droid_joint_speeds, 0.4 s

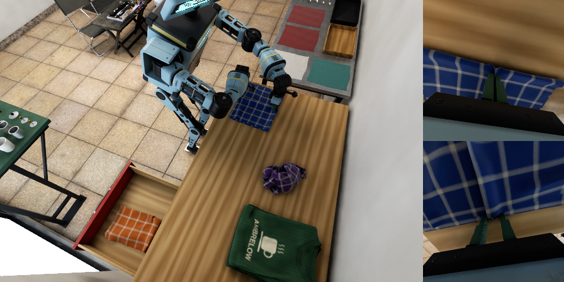R joints 97 16 -99 107 73 -82 98, 370 -12 814, -3 0 -100, -7 -100 0, 27. L joints 101 -11 -94 33 85 -78 41, 602 -31 827, 0 -1 -100, -6 -100 1, 2. Torso joints 435. Base. Camera 616 -915 1852, -24 45 -86, 92 38 -5

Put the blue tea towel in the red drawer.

[0.00, -0.01, 0.00, -0.01, 0.01, -0.01, 0.00, 0.79, 0.00, 0.00, 0.00, 0.00, 0.00, 0.00, 0.00, 1.00, 0.000, 0.000, 0.000, 0.000]
